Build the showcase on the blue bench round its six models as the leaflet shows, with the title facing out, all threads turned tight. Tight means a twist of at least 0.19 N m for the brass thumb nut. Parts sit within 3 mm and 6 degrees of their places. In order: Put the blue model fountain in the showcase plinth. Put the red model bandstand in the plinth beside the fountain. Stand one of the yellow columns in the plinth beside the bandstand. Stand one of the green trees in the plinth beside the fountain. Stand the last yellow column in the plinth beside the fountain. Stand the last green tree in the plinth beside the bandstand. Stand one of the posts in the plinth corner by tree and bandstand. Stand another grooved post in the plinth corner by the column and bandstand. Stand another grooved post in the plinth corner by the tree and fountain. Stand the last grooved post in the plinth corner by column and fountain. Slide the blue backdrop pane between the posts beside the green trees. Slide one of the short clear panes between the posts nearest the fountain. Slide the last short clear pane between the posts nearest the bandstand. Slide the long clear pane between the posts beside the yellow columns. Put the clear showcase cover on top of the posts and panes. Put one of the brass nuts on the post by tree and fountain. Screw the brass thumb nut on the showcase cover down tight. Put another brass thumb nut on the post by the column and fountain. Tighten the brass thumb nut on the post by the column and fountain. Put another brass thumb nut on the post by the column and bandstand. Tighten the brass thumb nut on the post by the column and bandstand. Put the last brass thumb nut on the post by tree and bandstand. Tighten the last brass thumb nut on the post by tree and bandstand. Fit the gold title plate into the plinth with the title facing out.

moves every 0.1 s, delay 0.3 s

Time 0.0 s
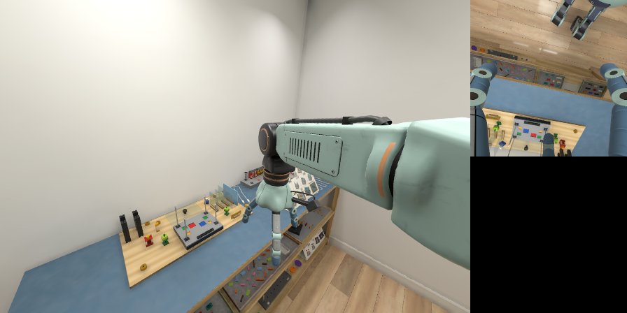C517 R525575337500600501409500458142t500418647i571541647m429541647e546515253 E476517

hold
R500498500
R500494500e500494500
R500488500e501487500
R500483500e501482500
R500478500e501481500
R500475500e501481500
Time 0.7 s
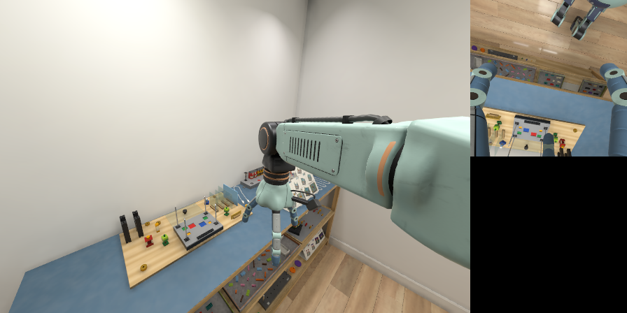C517 R525574337500600501409500458142t500418647i571541647m429541647e546515253 E476517

R500477500e500481500
R500479500e500481500
R499480501e500480500
R499478501e500480500
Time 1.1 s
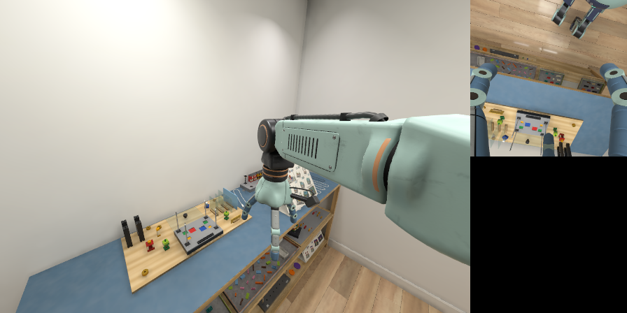C517 R525572338500600501409500458142t500418647i571541647m429541647e546515254 E476517

R500479501e500480500
R500480500e500480499
R500479500e500479499
R500479500e500478499
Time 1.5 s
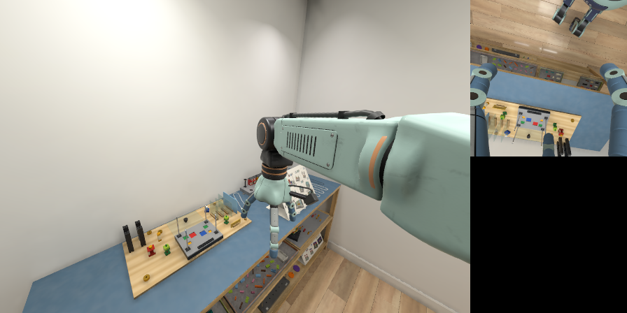C517 R525572339500600501409500458142t500418647i571541647m429541647e545515255 E476517

R500480501e500477499
R500480501501500500500e501477499
R500479501e501477499
R500480500e500477500
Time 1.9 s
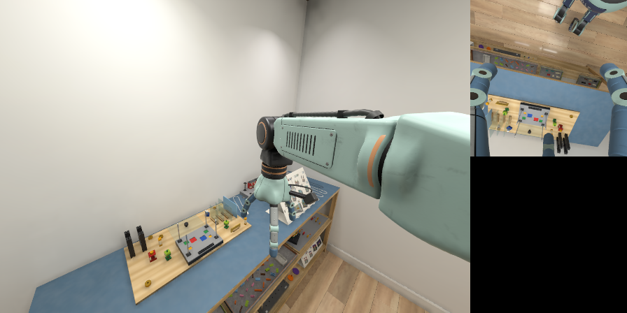C517 R524572339499600501409500458142t500418647i571541647m429541647e545514255 E476517

R500481500e500477500
R500485500e501478500
R500490500499500500500e500481501
R500495499e500489501
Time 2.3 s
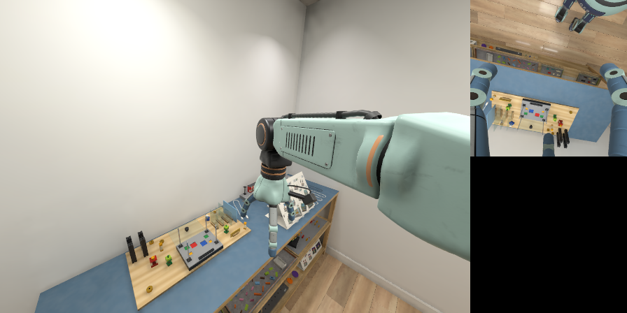C517 R524572340499600502409500458142t500418647i571541647m429541647e545514255 E476517

R500501499
hold
hold
R500497500500500500500
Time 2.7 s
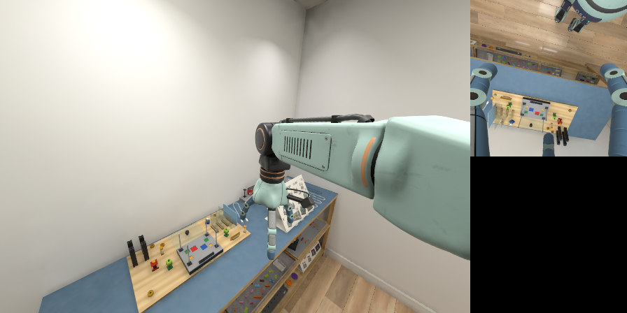C517 R524576340500600500409500458142t500418647i571541647m429541647e546514255 E476517

hold
E505510
E517535
E532568
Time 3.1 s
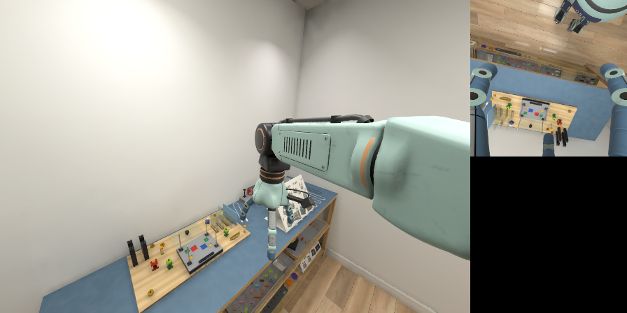C517 R524575340500600500409500458142t500418647i571541647m429541647e545514256 E476517

E546596
E552609
E549602
E536576
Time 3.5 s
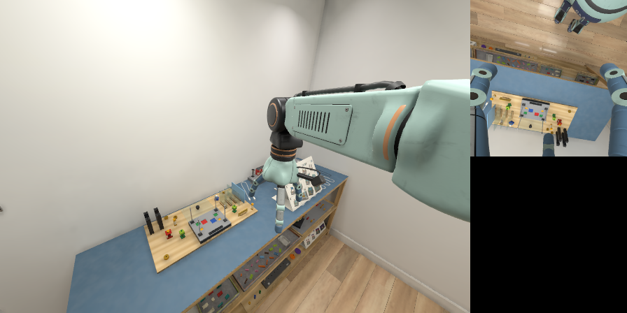C530 R536570339500600500405500469142t500418647i571541647m429541647e548509253 E482531

hold
hold
hold
hold
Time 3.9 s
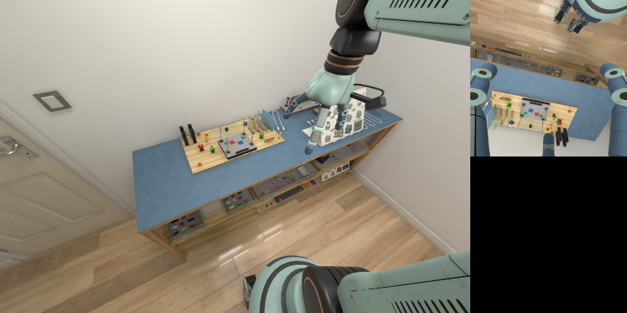C551 R555563336500600500401500486142t500418647i571541647m429541647e551502249 E492552

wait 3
B501499501
B505496504
B511490508
B517485512
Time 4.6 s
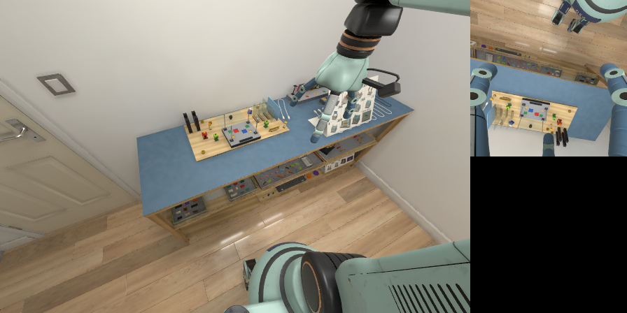C553 R556563336500600501401500487142t500418647i571541647m429541647e552502249 E493553

B522480516
B527476519
B531472522
B535469525
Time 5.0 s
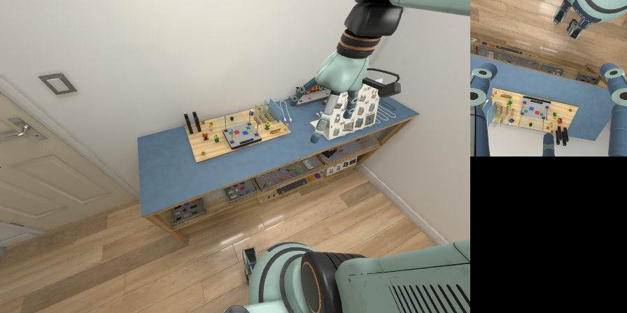C553 R556563336500600501401500487142t500418647i571541647m429541647e552502249 E493553

B538467527
B540466528
B540466529
B540465529
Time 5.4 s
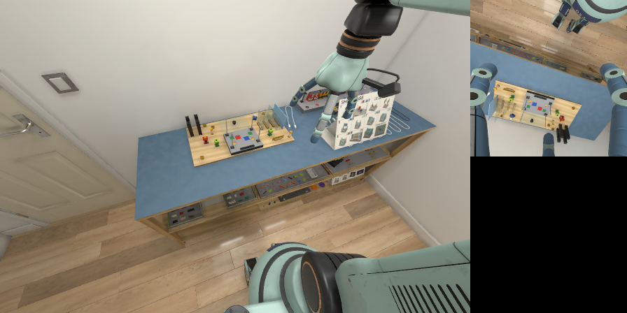C553 R556563336500600501401500487142t500418647i571541647m429541647e552502250 E493553

B539466528
B537468527
B534471524
B530473522
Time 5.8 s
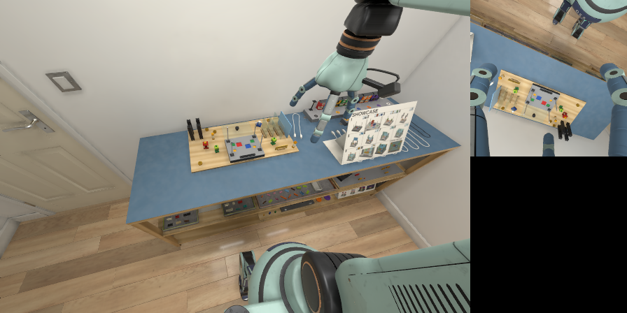C553 R556563336500600501401500487142t500418647i571541647m429541647e552502249 E493553

B526477519
B521482515
B515486511
B509491507
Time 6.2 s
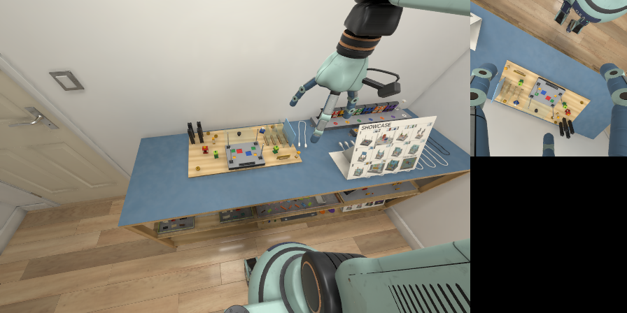C553 R556563336500600500401500487142t500418647i571541647m429541647e551502249 E493553

hold
hold
hold
hold
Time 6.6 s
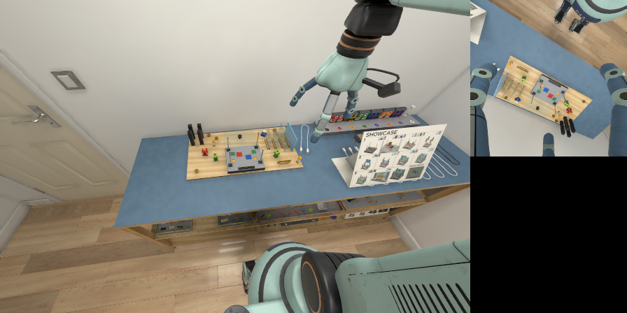C553 R556563336500600500401500487142t500418647i571541647m429541647e551502249 E493553

hold
R500503506t500505500i495497500m505497500
R499506512501499499500t500512500i490494500m510494500
R498509517502499498500i490494500m510494500
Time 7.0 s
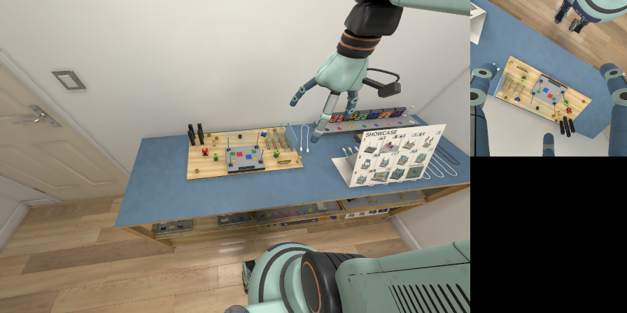C553 R556563336500600501401500487142t500418647i571541647m429541647e552502249 E493553

R498511520502499498500t500509499i491495499m509495499
R498513524502499498500t500506500i491495500m509495500
R498515528502498498500t500506500i490495500m510495500
R497516531503498498500t500506500i490494500m510494500
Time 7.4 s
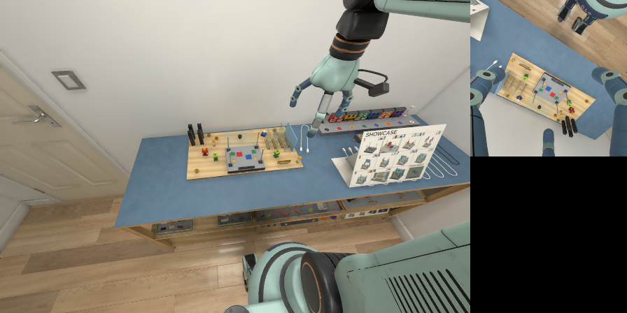C553 R555566343502600502401502486122t500430647i559534647m441534647e552502255 E493553

R497517531503498498500t500507500i490494500m510494500
R497518532503498497500t500507500i490494500m510494500
R497518532503499497500t500508500i490494500m510494500
R497518532503499497500t500508500i490494500m510494500
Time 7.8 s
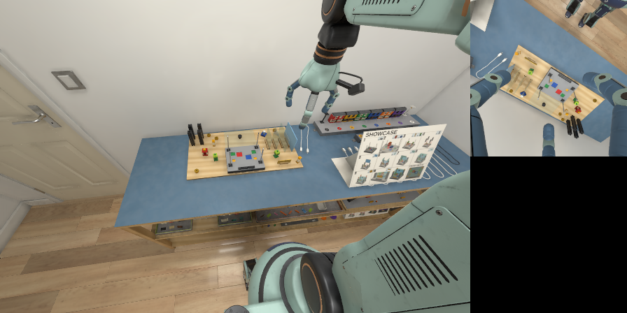C553 R554573356505600506402506483099t500438647i548528647m452528647e552504266 E493553

R498519532503498497500t500509500i490494500m510494500
R497519532503498498500t500509500i489494500m511494500
R497519532503498498500t500511500i489494500m511494500
R498519531503498497500t500512500i489494500m511494500
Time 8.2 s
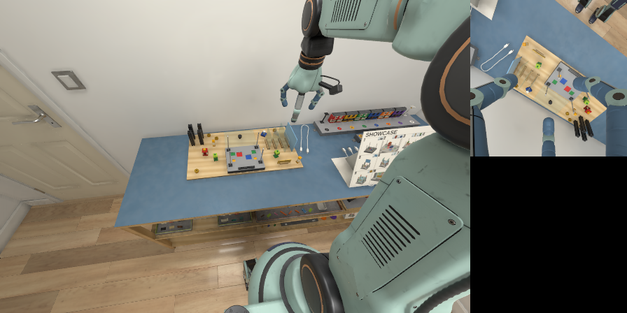C553 R553581370509599509402511481075t500448647i536521647m464521647e551507279 E493553

R498519531504498497500t500512500i489494500m511494500
R497520531504498497500t500512500i495497500m505497500
R497520530503498497500t500512500i495497500m505497500
R497521530503499497500t500512500
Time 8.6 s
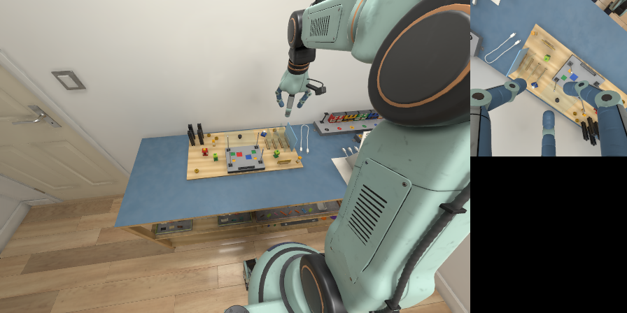C553 R552589384513598513403515479046t500462647i524514647m476514647e550512291 E493553

R498521530503499497500t500507497i488493495m512493495
R497521530503498498500t500504500i499499500m501499500
R497521530502498498500t500502500
R498522530502498497500m495503502
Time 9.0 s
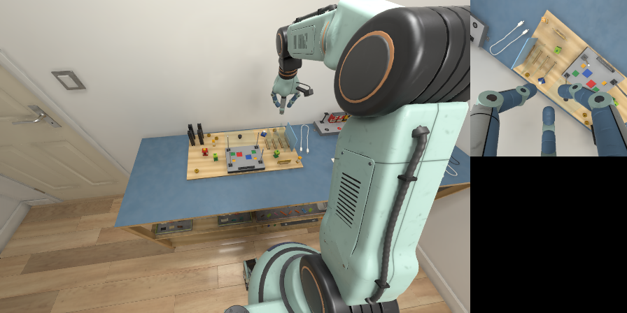C553 R551598398517597517405521477027t500476646i518510646m482510646e548519303 E493553

R498523529503498497500
R497523528503499497500i501501500
R497523527503499498500
R498524528503498498500
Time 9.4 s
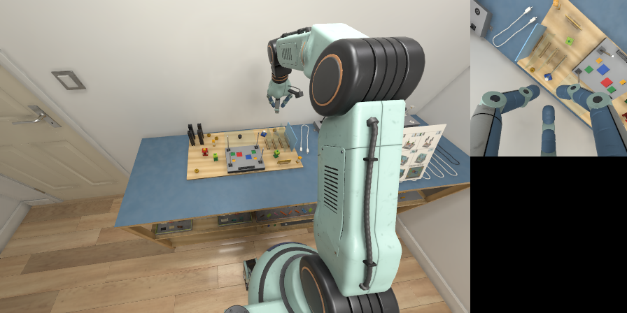C553 R550608411520596520406525475027t500478646i518510647m481511647e546529314 E493553

R498525527503498497500
R498527526
R498527525502499498500
R498528524502499497500
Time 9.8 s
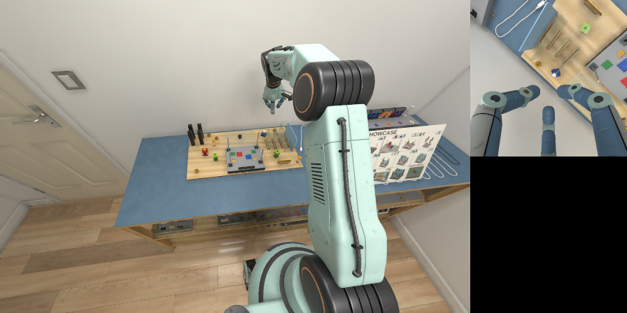C553 R549619423523594524408529474028t500478646i519511647m481511647e544541324 E493553

R498529522503498498500
R498530520502498498500
R499530518502499498500
R499530514
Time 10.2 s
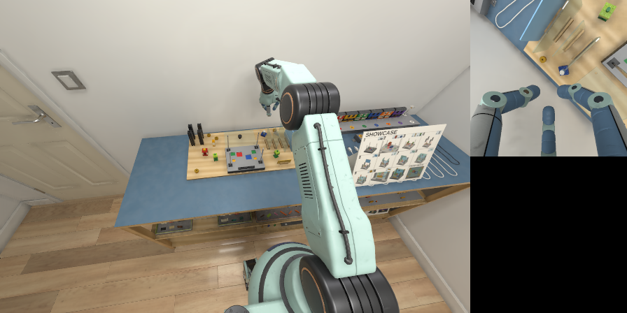C553 R549631434526593527409533473028t500478646i519511647m481511647e542556332 E493553

R499526510
R499523507501499499500
R499520505
R500515502
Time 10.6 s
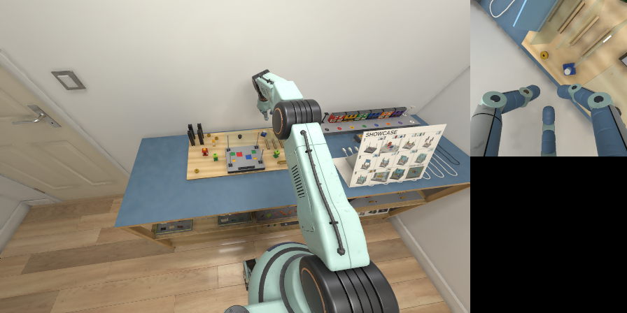C553 R548643440527592528410535473028t500478646i519511647m481511647e541570338 E493553

R500511501
R500506500
hold
hold
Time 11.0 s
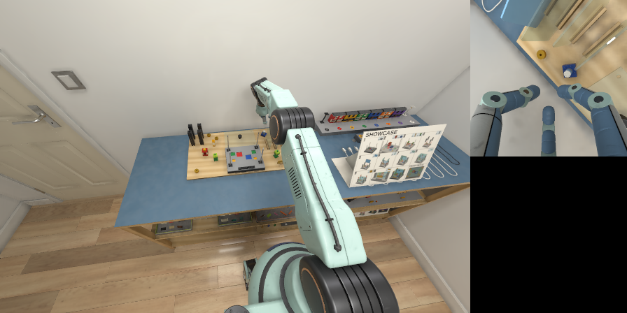C553 R548650441528592529411536473028t500478646i519511647m481511647e541575339 E493553

R501507499500501500500
R502515497
R501523497501501500500
R501527499
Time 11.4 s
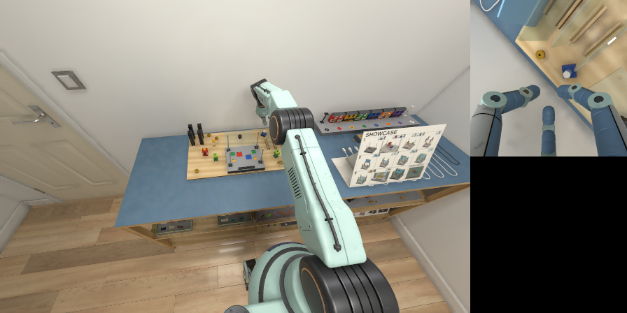C553 R548652441528592529411536473028t500478646i519511647m481511647e541575339 E493553

R500531499
R500531500
R500529500500501500500
R500525499
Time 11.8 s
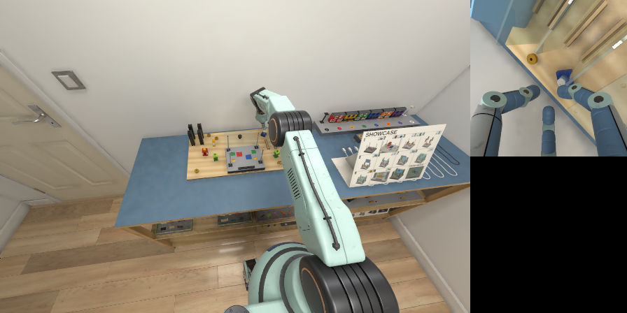C553 R549663440528591529410536474028t500478646i519511647m481511647e541580340 E493553

R500519499
R500513500
R500507500
hold
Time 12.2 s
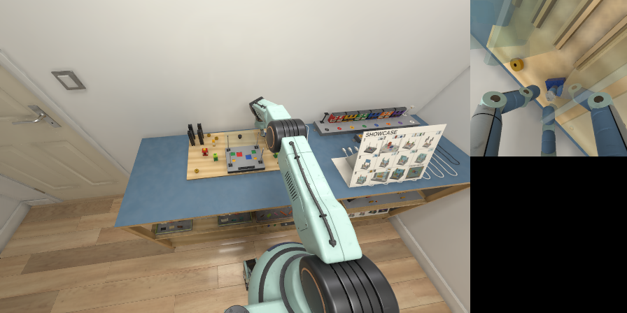C553 R549674440529591529410536475028t500478646i519511647m481511647e541587341 E493553

R500500500
hold
Rt500504500i496497500m505497500
hold
Rt500504501i495497500m505497500
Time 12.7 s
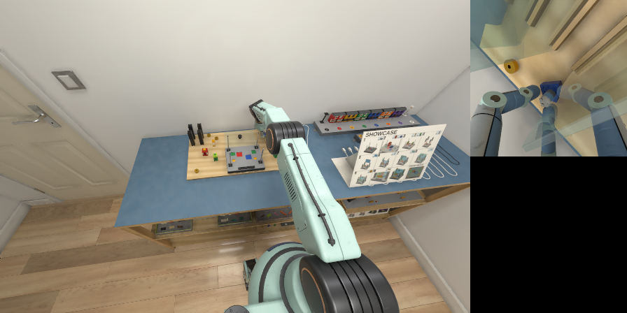C553 R549676440529591529410536475028t500478646i519511647m481511647e541589341 E493553

Rt500504501i495497500m505497500
Rt500505500i495497500m505497500
Rt500501499i495497499m501499499
Ri494497499
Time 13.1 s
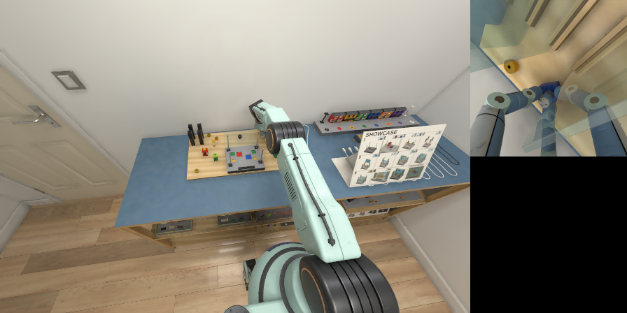C553 R549676440529591529410536475018t500482647i515508647m485508647e541589341 E493553

Ri495497500
Ri496498500
Rt500505498i496498497m507496497
Rt500511495i489494492m515492492
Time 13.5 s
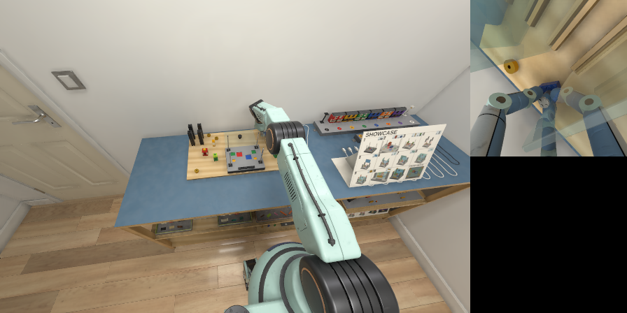C553 R549676440529591529410536475014t500482647i509505647m485508647e541589341 E493553

Rt500513494i487493490m517490490
Ri487493491
Rm516490491
Rt500512495i487493492
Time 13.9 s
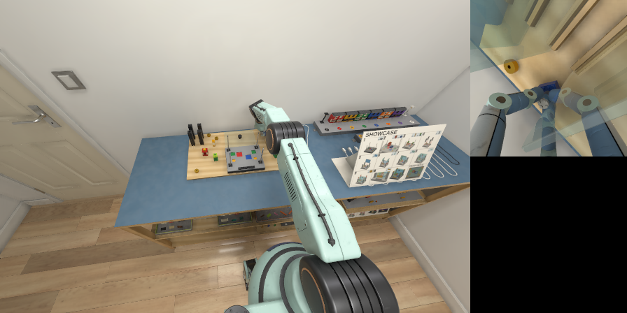C553 R549676440529591529410536475010t500484646i507504645m487508646e541589341 E493553

Rt500512494i487493491m517489490
Ri486493491
R500499500t500513494m517488489
R500495500i485492490
R500491500t500513493m518488488
R500489500t500514493i484492490
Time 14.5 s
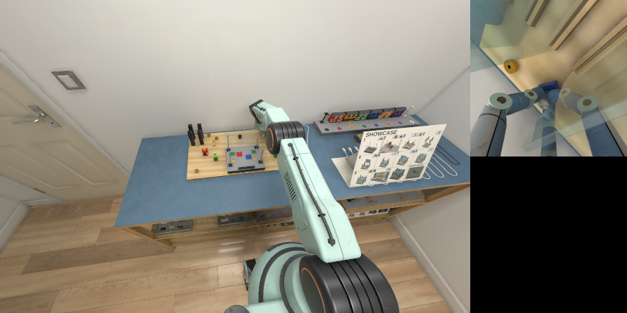C553 R549676440529591529410536475010t500485646i507504645m487508646e541589341 E493553

R500489500m519487488
Ri484492489m519486487
Rt500514493i483491489
R500500500i483491488m520486486
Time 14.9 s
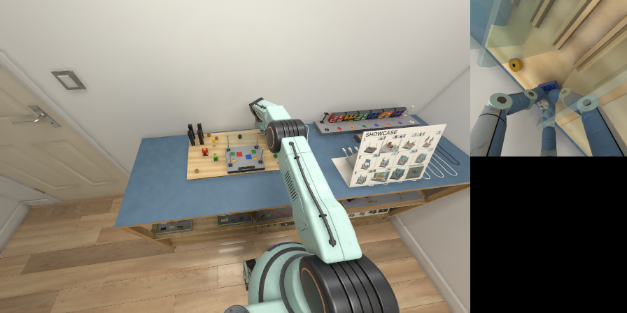C553 R549672440529591529410536475010t500485646i507504645m487508646e541585341 E493553

Rt500515492
R500497500i482491488m521485486
R500487500
R500475501
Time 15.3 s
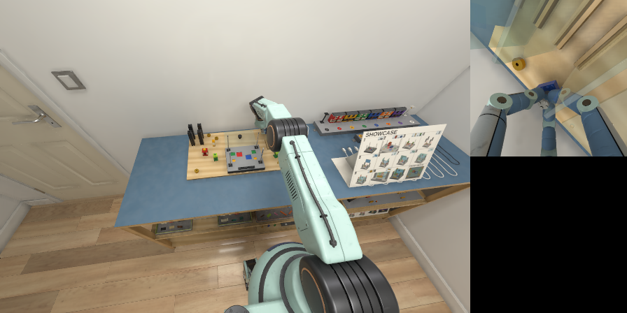C553 R549671440529591529410536475009t500485646i507504645m487508646e541585341 E493553

R500461500
R499452499
R495446493500504502500
R490448484500510503500
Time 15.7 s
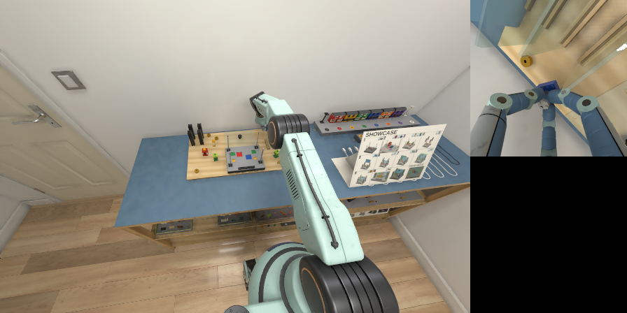C553 R549661440529591529410536475009t500485646i507504645m488508646e541578340 E493553

R482458471499519504500
R475470460499526506500
R471483453499530506500
R470492450499532505500i483492488m520484485
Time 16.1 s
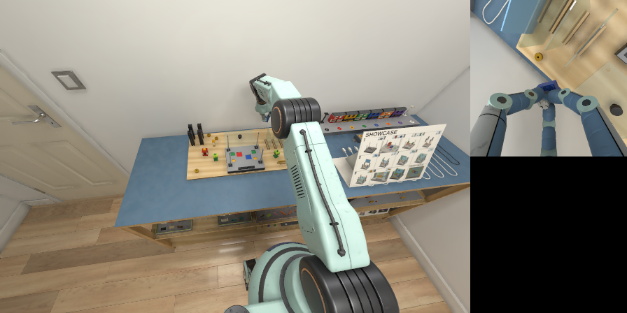C553 R544640433529592525406532490009t500485646i507504645m488508646e539561334 E493553

R468499449499534504500
R468505450499534503500
R469514451499532501500
R472524454499530500500
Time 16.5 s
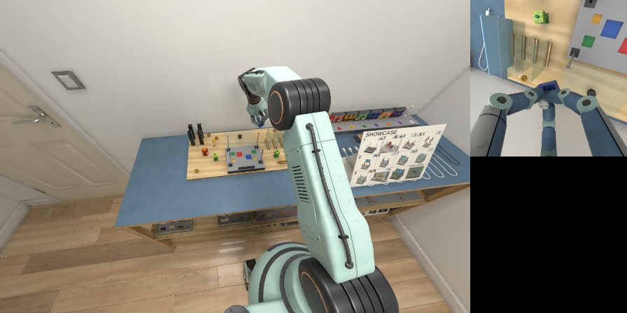C553 R531635411530595511409524534009t500485646i507504645m487508646e533546326 E493553

R479538467499523500500
R487549479499514500500
R494552489499507500500
R498545497
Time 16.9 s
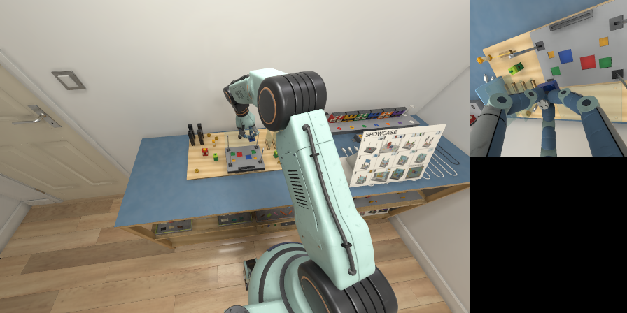C553 R519645393531595498431524569009t500485646i507504645m487507646e527544323 E493553

R500536499
R500525500
R500512500
R500504500
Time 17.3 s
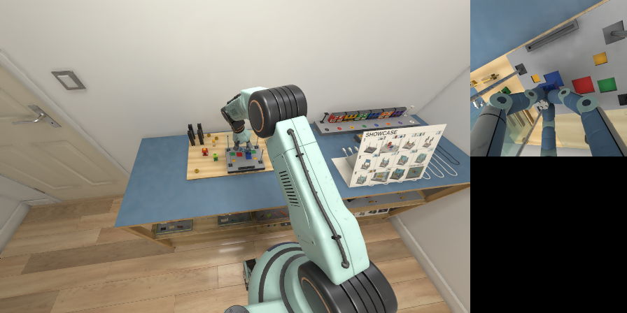C553 R518665390531595495436525573009t500485646i507504645m487507646e524554327 E493553

hold
hold
Rt499516492i483493489m520484485
R502501499
R503503499501499499500
